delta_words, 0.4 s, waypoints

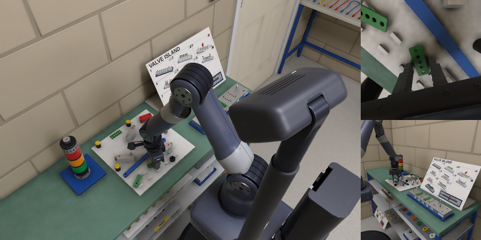R -104 1078 681, 1 100 1, -40 -1 91, 32. Base. Camera 1904, 0 76 65, 100 0 0

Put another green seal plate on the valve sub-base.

R right 0 tipaway 0 close 32 B500500500
